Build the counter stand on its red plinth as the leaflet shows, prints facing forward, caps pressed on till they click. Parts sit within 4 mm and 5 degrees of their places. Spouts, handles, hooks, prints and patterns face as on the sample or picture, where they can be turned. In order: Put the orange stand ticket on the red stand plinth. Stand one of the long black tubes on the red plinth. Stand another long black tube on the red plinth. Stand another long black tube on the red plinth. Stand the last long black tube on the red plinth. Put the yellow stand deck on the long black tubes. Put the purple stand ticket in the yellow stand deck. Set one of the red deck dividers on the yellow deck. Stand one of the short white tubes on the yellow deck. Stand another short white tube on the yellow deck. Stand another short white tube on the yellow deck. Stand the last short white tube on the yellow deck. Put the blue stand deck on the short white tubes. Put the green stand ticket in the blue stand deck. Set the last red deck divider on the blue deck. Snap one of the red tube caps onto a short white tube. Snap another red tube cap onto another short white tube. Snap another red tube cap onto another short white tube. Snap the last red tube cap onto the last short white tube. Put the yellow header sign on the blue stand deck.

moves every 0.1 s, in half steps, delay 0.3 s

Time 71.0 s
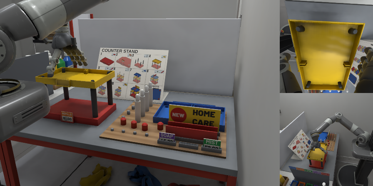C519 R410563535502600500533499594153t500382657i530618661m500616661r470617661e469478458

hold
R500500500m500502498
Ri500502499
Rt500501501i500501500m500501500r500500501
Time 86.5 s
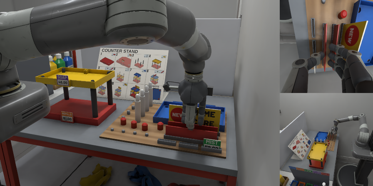C519 R543597456505598517533482593011t500482676i530516678m500516678r470516677e495499362

R500526500
R500514500
hold
hold
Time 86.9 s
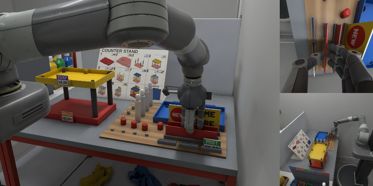C519 R543603456506598516532483593011t500482676i530516678m500516678r470516677e496502363

Rt500503500i500496500m500497500r500497500
R500500500t500504500m500496500
Rt500504500i500495500r500496500
Rt500504500i500495500m500496500r500496500
Rt500504500i500495500m500496500
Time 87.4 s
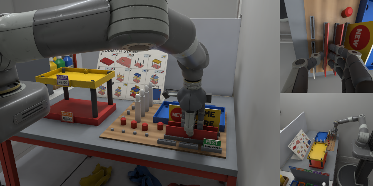C519 R543604456506598516532482593008t500483676i530514678m500515678r470515678e496502363

Rt500499500i500500499m500496500r500496500
Rt500501499i500499499m500501500r500501500
Rt500510496i500495498m500497499r500497499
Rt500519492i500490497m500493497r500493497
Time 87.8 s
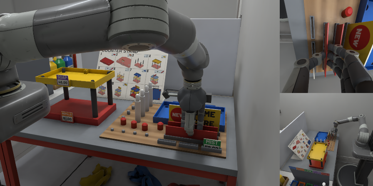C519 R543604456506598516532482593002t500486676i530510679m500511678r470511678e496502363

Rt500523488i500487495m500488495r500489495
R500498500t500521489r500489495
R500482500t500521489i500486494m500488495r500488495e497498495
R497464501
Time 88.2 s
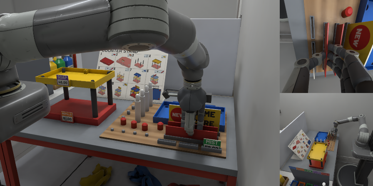C519 R543604456506598516532483593000t500488675i530510678m500510678r470511678e496502363

R487450506500498500500
R477440513
R456438525499492502500e492462504
R436440534497484501500e493462508
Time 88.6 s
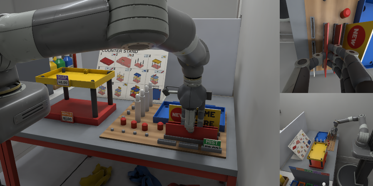C519 R543599457506598516532482593000t500489675i530509678m500510678r470510677e495498362

R425444540496476499500e494460517
R422450544496472499500e495462522
R422454546496468501500e497466527
R422456546497466501500e498470531
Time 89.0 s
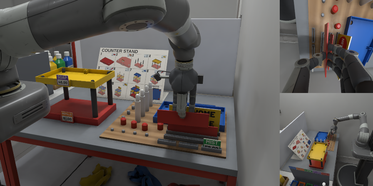C519 R531585463505599516523483596000t500489675i530509678m500510678r470510677e493489364

R423458548497466501500e499472534
R422460550497464501500e503478543
R423460552497464501500e502478545
R423460552497466501500e501478549
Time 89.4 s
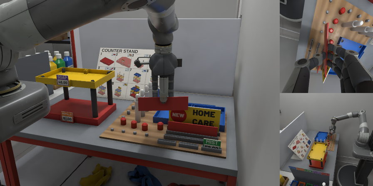C519 R514575473502599514498486599000t500489675i530509678m500510678r470510677e493482370

R422460552497466501500e500478551
R422462552499466502500e500482551
R423462552499466502500e499484552
R424462551499464502500e499486554
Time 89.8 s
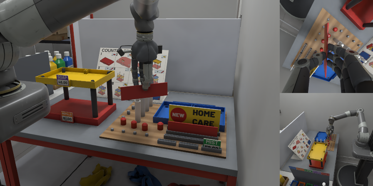C519 R496566484498599512472488595000t500489675i530509678m500510678r470510677e493477381

R422460550499464502500e496486558
R422462552499466502500e495488559
R422466552501466503500e494490563
R420470551501466503500e491492565
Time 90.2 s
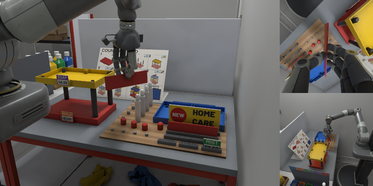C519 R479557496494599510447488584000t500489675i530509678m500510678r470510677e492473394

R418474551501466503500e490496568
R418478551501466503500e487498570
R416482550501466503500e485498571
R415484552503466503500e482502572
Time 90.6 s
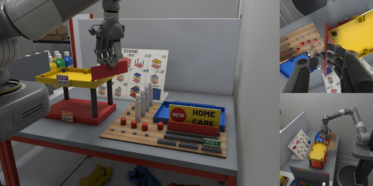C519 R461550507491599508427488567000t500489675i530509678m500510678r470510677e490471408

R413486551503468503500e479504575
R413492551501472503500e475506576
R415504552502480501500e473512575
R423518548504486501500
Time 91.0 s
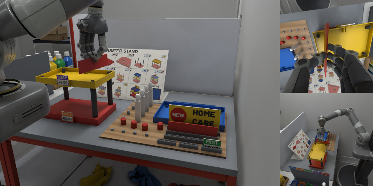C519 R442546519487599506412486545000t500489675i530509678m500510678r470510677e486471425

R449530532
R478534516
R494522504
hold
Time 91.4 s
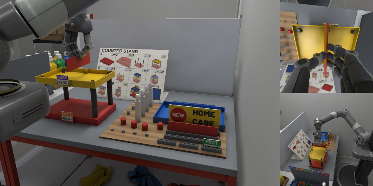C519 R424548530486599505406485532000t500489675i530509678m500510678r470510677e480474440

R501500498
hold
hold
hold
